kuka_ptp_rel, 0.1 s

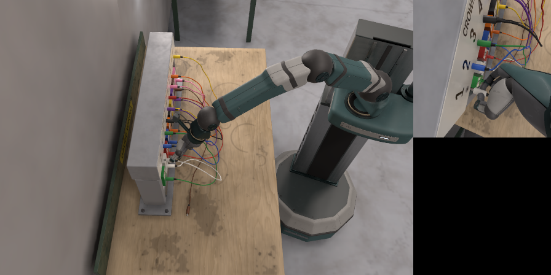R joints 52 50 67 34 137, 541 -591 256, 80 -35 -48, -56 -17 -81, 2, tips 17 34 106, 18 57 109, 7 45 62. Torso joints 703. Base. Camera 1050 -262 1340, -51 -19 -84, -36 93 0

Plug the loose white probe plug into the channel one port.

PTP_REL {A1 -0.01, A2 0.36, A3 -0.95, A4 1.14, A5 -0.24}
GRIP(0.0)
